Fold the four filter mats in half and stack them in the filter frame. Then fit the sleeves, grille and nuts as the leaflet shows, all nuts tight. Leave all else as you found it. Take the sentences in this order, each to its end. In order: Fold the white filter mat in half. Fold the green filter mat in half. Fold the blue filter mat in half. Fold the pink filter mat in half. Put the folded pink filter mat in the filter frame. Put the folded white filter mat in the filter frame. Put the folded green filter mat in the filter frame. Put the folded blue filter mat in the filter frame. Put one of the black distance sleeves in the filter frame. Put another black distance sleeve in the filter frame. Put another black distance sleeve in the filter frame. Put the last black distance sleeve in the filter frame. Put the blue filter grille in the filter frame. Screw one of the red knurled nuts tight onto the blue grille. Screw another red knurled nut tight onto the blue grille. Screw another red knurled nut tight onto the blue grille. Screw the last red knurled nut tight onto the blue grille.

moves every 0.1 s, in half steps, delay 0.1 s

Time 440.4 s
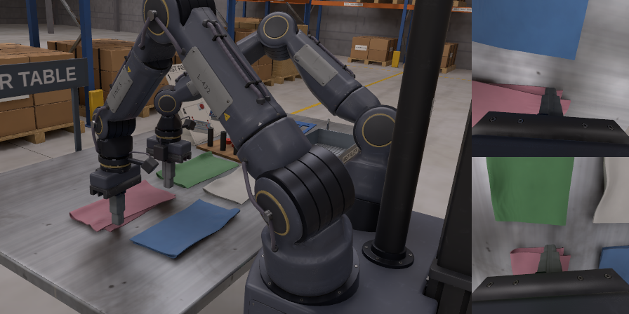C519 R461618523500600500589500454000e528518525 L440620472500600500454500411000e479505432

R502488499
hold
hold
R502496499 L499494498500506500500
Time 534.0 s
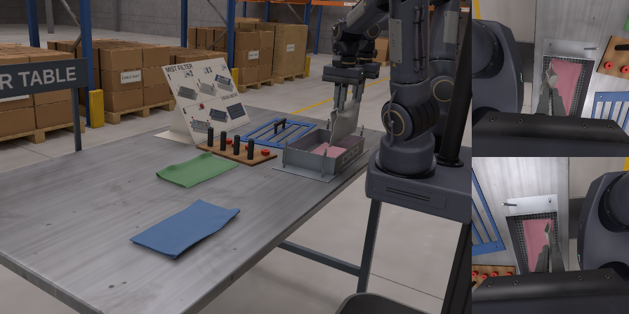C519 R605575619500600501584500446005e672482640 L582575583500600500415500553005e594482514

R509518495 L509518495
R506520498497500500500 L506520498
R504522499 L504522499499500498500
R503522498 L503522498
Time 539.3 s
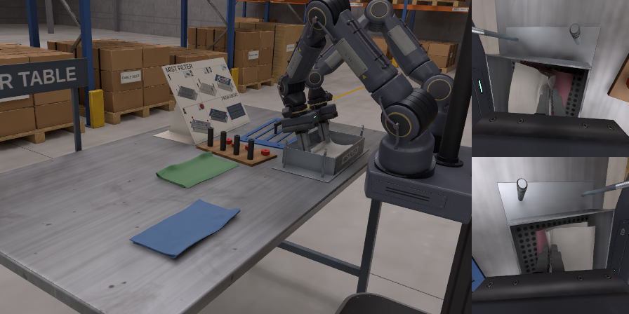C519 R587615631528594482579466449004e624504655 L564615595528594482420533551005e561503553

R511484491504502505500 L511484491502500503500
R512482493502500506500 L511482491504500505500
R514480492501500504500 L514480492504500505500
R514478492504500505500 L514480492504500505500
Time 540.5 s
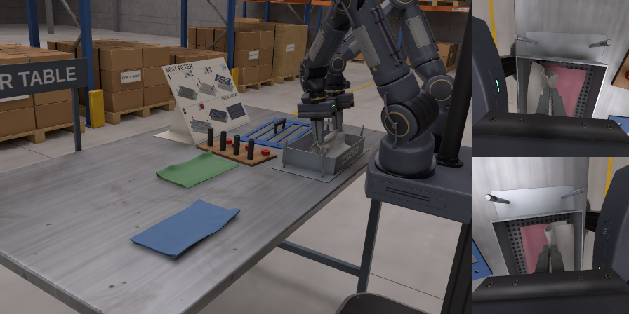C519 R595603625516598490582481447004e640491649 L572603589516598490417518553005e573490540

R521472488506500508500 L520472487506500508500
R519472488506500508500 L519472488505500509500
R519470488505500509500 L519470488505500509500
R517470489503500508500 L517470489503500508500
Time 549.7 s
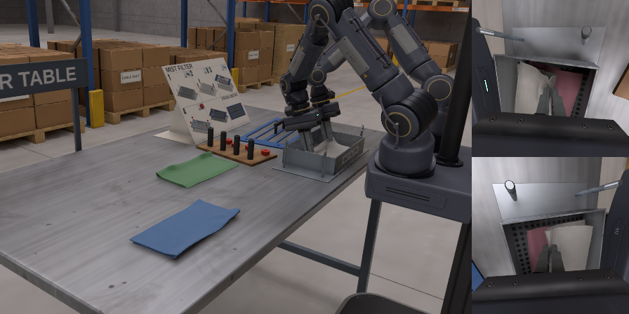C519 R588613630528594482579466449004e625503654 L565614594529594482421534551005e562502553

R491508505 L491508505
R491506505 L491506505
R494504505 L492506503
R497502502
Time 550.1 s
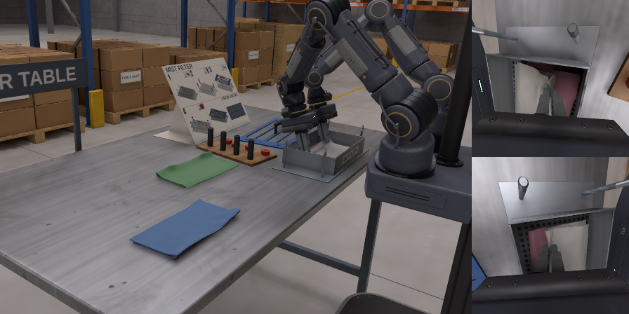C519 R586615631528594482579466449004e623505655 L563616595529594482421534551005e560503554

L500500500
hold
hold
R503500500500500500510 L503498498500500500510
R504500499499500498516 L503498498500500500516
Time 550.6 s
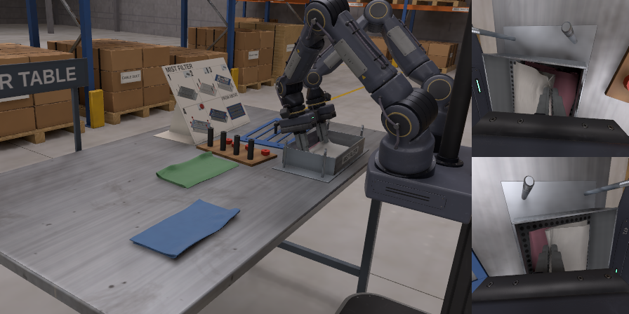C519 R585616631528594482579466449004e623505655 L562616596529594482421534551005e560504555

R504500499500500500500 L502498499501500502500
R502500499501500504522 L502498499502500503516
R500498500505500509500 L499498498503500508500
R498498501506500511500 L498500497506500511500
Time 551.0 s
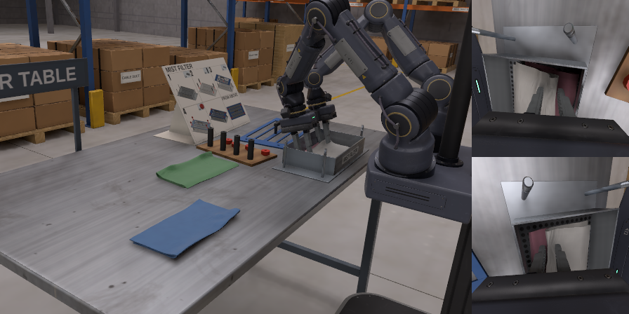C519 R585616631527595482580468449024e623505655 L562616596527595483420532551026e560503554

R498498501510500513500 L495500497508500514500
R497500502511500514500 L493500498510500515500
R497500502511500517500 L492500496511500517500
R495500504510500520500 L488498494512500519500
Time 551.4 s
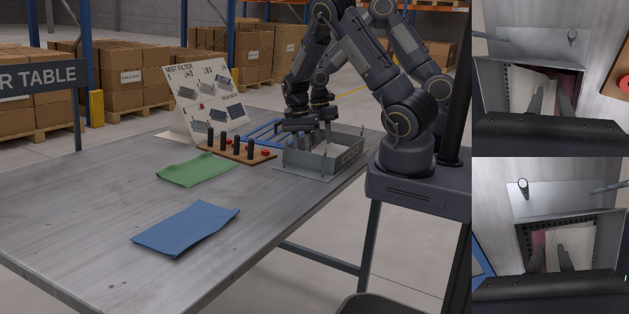C519 R584616632518598489582479447026e626502653 L561616595518598488418521553026e563500552

R492500503513500520500 L488498494513500520500
R494498505513500520500 L489498496513500520500
R492498503513500520500 L488500497515500522500
R492498506515500522500 L488500497515500522500
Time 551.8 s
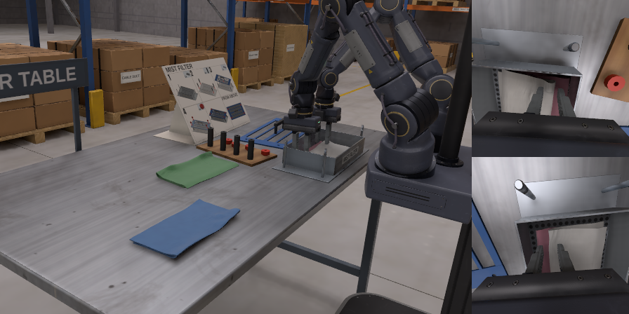C519 R583616633503600497584496446026e628498649 L558616594504600498416505554026e567496550

R494500505512500519500 L489498499512500519500
R495498504508500514500 L492496499507500512500
R497492502 L497492500
R500484500500500500500 L500486497
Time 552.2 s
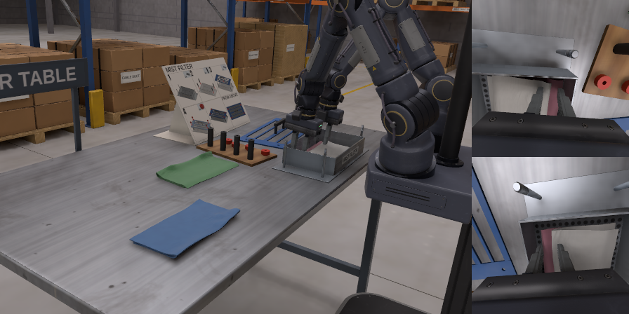C519 R581616634491599505584510446026e630494644 L556616594492600505416491554026e572493549

R503480498498500497500 L502480499499500498500
R503474498496500495503 L503474500496500495503
R503470498495500494500 L507470502497500492500
R505466496495500491504 L510466503495500491504
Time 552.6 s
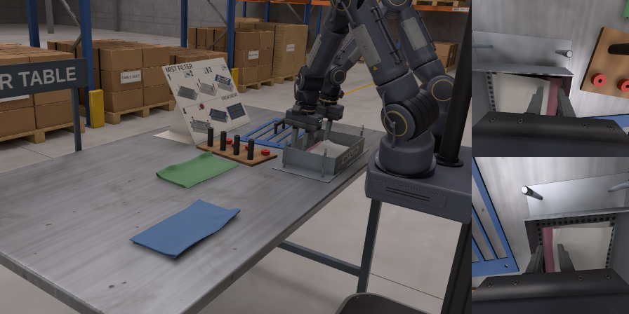C519 R581612634494600503584507446026e633493645 L556612594494600504416493554026e573491546

R509464495495500491500 L511464501494500492500
R509460495495500494503 L512462503494500492506
R511460494496500495500 L517460502
R514462492 L519460498499500498503
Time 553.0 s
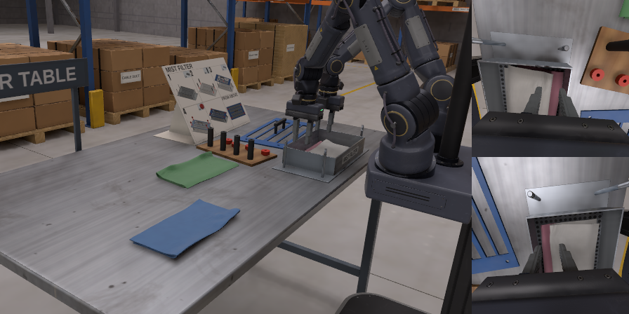C519 R583604633499600500584501446033e638492647 L558604595500600500416500554032e574490542

R520462487 L526460495
R528460483500500500505 L531460491500500500503
R532458480 L537458489
R534460478 L538460487
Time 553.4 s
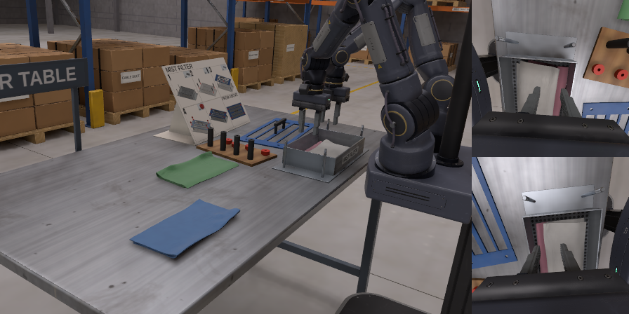C519 R587596631500600499584500446038e645488645 L563596594500600500416500554038e578487537

R522474485 L527476492
hold
L502500499
hold
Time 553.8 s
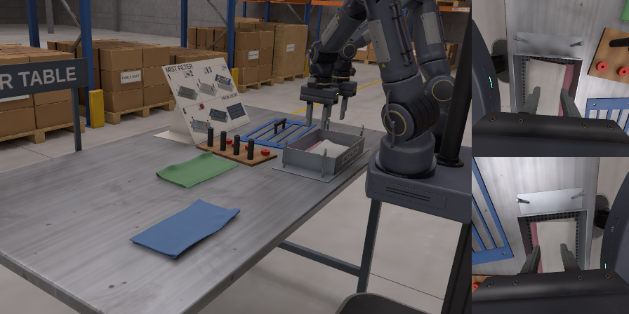C519 R590592628500600500584500446038e651486644 L568592593500600500416500554038e582485533

hold
B500505500
B500515500
B500526500
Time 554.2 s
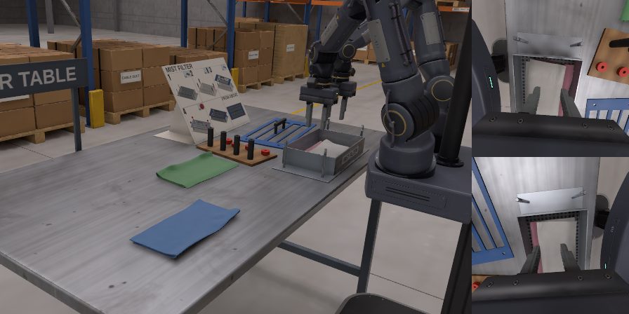C519 R590592628500600499584500446038e651486644 L567592592500600500416500554038e582485532

B500536500
B501545500
B501554500
B501560501
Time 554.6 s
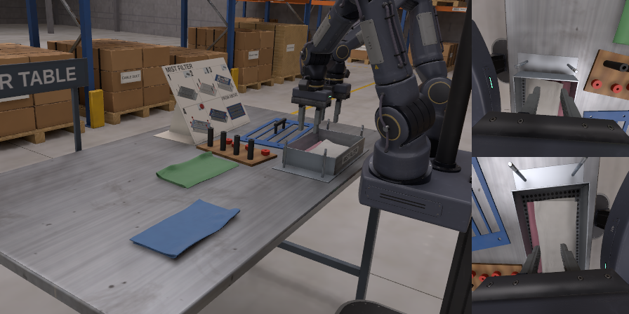C519 R581592614500600499584500446038e643486632 L558592578500600500416500554038e574485520

B500565501
B500569501
B501569500
L502498499 B501570500
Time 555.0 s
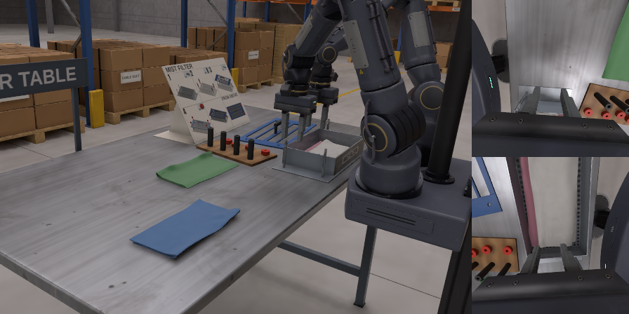C519 R566592591500600499584500446038e628486610 L543592555500600500416500554038e560485498

R503500500 B501570500
B500566501
B501559501
B501555500
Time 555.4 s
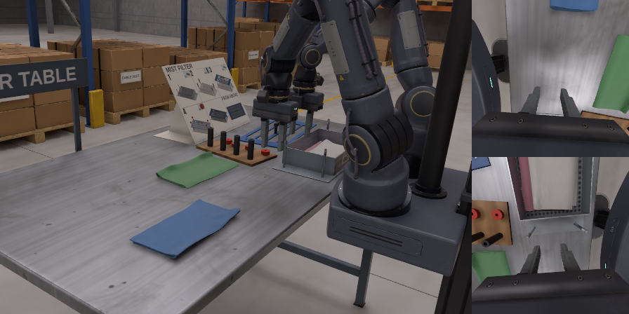C519 R550592567500600500584500446038e613486586 L527592531501600500416500554038e544485474

B501547500
B500537500
B500527500
B500516500
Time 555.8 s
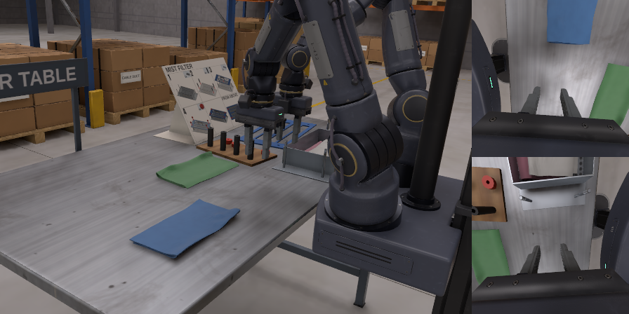C519 R540592551500600500584500446038e601486569 L517592515501600500416500554038e533485457

hold
hold
hold
hold
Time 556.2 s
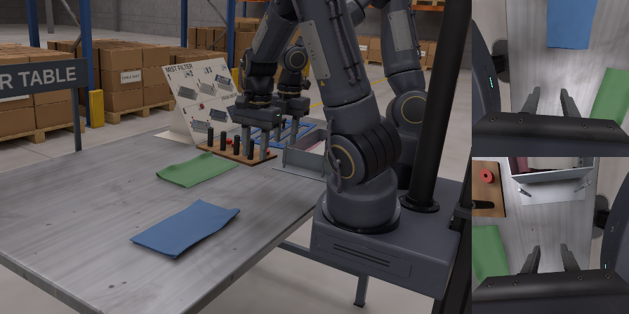C519 R539592550500600499584500446038e599486566 L516592514500600500416500554038e531485454

hold
R489502506 L489502506
R478504515 L478504515
R469506519 L468508520
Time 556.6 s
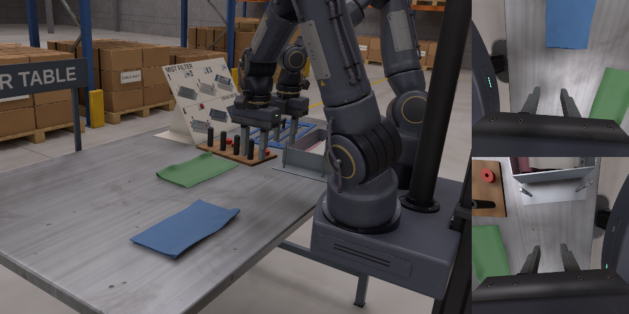C519 R537592550500600500584500446038e599486566 L514592515500600500416500554038e530485454

R466508522499502498500 L463508521499500498500
R462508523 L460508524499502498500
R457510526 L457508526
R455510528500500500500 L454510529
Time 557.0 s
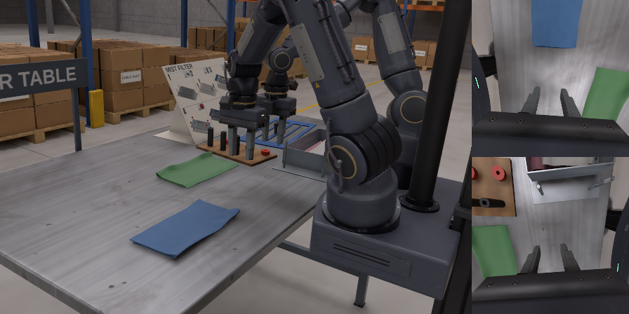C519 R529594555501600499584498446038e592489568 L506594520501600499416502554038e526488460

R452510530499502498500 L451510531500500500500
R448510531 L448510534499502498500
R446512532 L445512533
R443512535500500500500 L442512536
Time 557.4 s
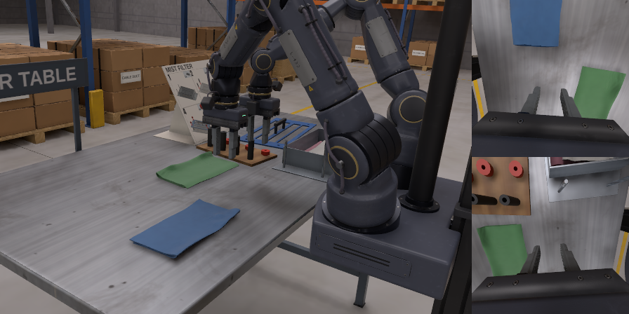C519 R519596562502600498583497445038e584494570 L495596526502600498417503555038e519492466

R444512536500502497500 L442512536500500500500
R443512535 L442512536499502498500
R443512535 L442512536
R443512535500500500500 L442512536
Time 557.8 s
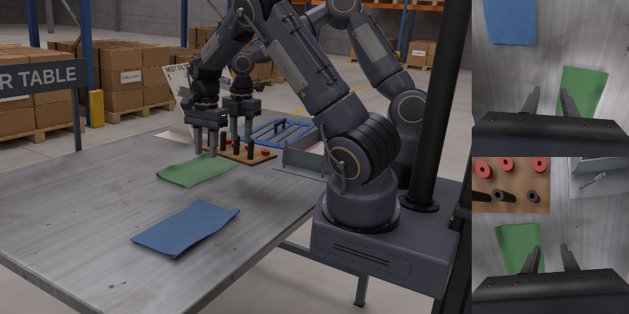C519 R506599569504600498583496444038e574501572 L483599534504600497417505556038e512500474

R445512533499502498500 L443512535500500500500
R446512532 L445512533499500498500
R450510530 L448512531499502498500
R453510527500500500500 L454510529
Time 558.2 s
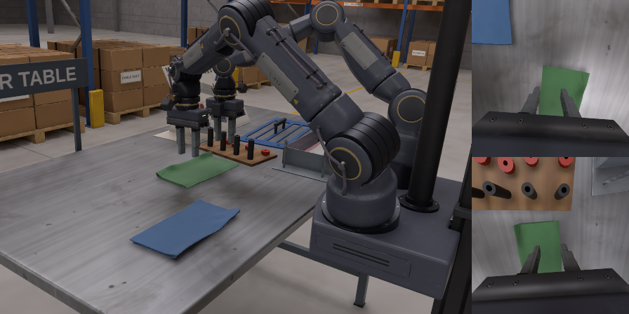C519 R495602577505600497582494443038e565510574 L471602541505600496417506556038e506509482

R457508526 L455508528
R460508524500502500500 L459508525500500500500
R465508523500502500500 L463508521
R469506519 L469506519
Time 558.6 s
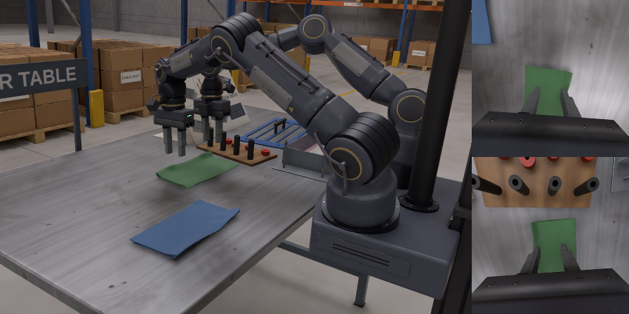C519 R485604582505600496582494443038e557519575 L461604547505600496418507557038e502519488

R474504515500500500500 L472504517500502500500
R486502508 L485502510
L497500502500500500500
R502498499
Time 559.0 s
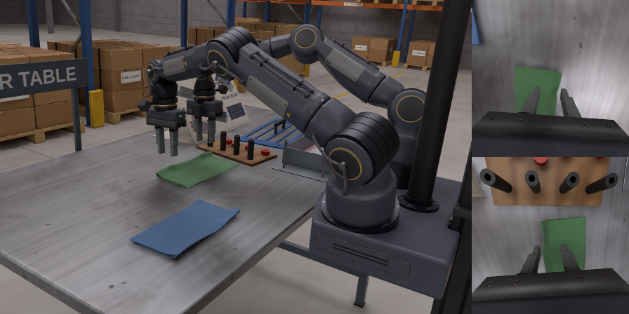C519 R481605585506600496582493443038e552526574 L456605550506600496418507557038e500526493

R502498499
R500500500500500500500 L500500500
R498510504498500497500 L500510503499500498500
R498522507496500495500 L499522506496500495500
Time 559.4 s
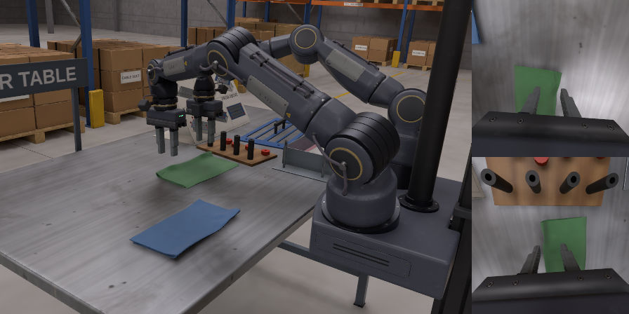C519 R480605585506600496582493443038e552526574 L456606550506600496418507557038e500526493

R497534510496500495500 L499532508495500494500
R497538510496500495500 L499540508496498495500
R501540504 L499542506
R502540499499500498500 L500540500
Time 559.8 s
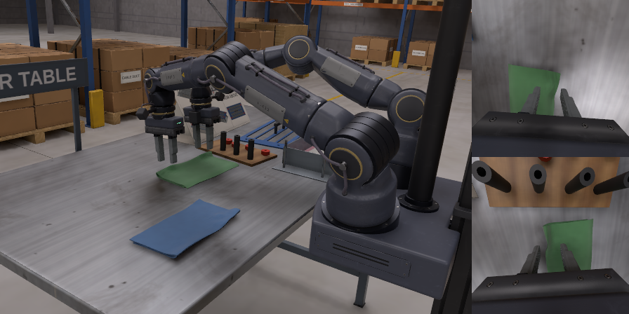C519 R479613587510599493581488443038e549534575 L456613552510599493418512556038e499534497

R502536499 L500534497500500500500
R503530500 L500528497
R503516500 L502518499
hold
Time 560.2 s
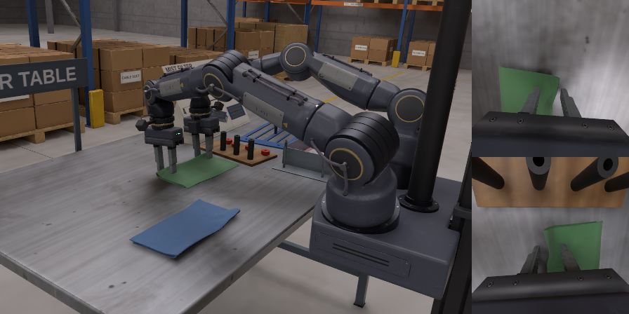C519 R480620587510599493581487443038e547538575 L455620552510599493418512556038e498539498

hold
hold
R503502498501498502500 L503500498503502500500
R505506496501498502496 L505504496503502500496
R505506496 L506506495
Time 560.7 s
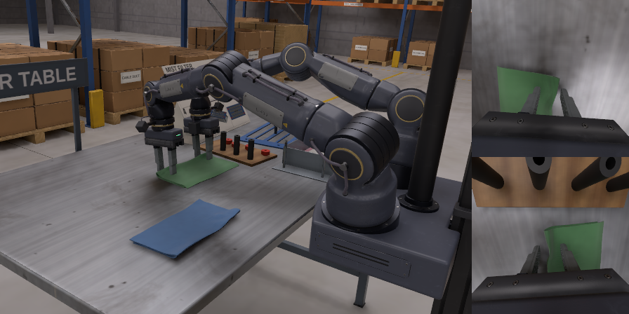C519 R480621587510599493582488444038e547538575 L455621552510599494418512557038e498539498

R503506498 L506506498499500498500
R503504498
R503502498500500500496
R503500498 L503500498501500502496
